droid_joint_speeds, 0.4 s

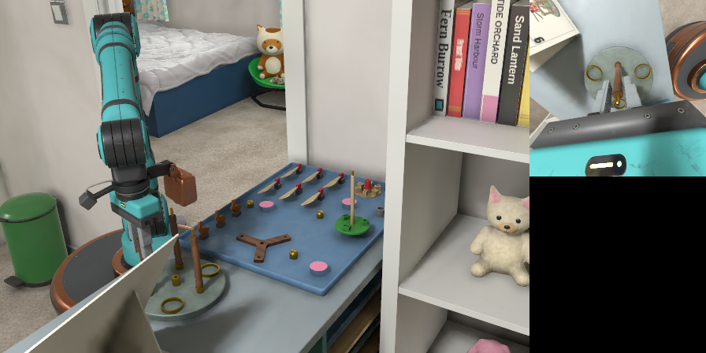R joints 45 7 97 0 75 -119, 529 -468 908, 0 0 -100, -96 27 0, 23. Camera 1266 -1148 1494, -49 76 -42, 85 52 -6

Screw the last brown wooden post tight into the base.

[0.00, 0.00, 0.00, 0.00, 0.00, 0.01, 1.00]
